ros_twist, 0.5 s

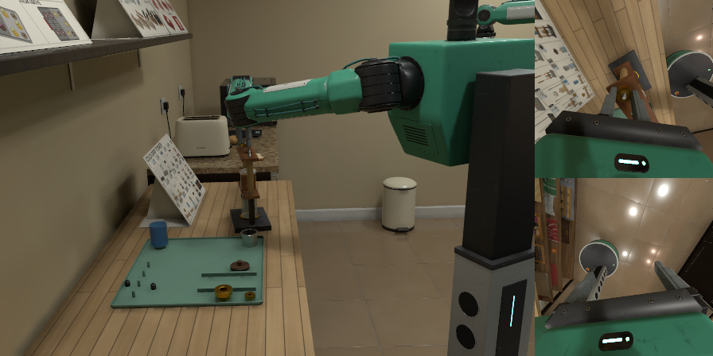R 374 -446 1349, 0 0 -100, 0 -100 0, 110. L 745 322 1135, 0 0 -100, -84 -54 0, 27. Camera -974 1066 1555, 86 -42 -29, -44 -90 -3

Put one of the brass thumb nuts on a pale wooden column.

right_twist: {linear: {x: 0.000, y: 0.000, z: 0.000}, angular: {x: 0.00, y: 0.00, z: 0.00}}
right_gripper: {position: 0.110}
left_twist: {linear: {x: 0.001, y: -0.001, z: 0.000}, angular: {x: 0.00, y: -0.01, z: -2.13}}
left_gripper: {position: 0.017}
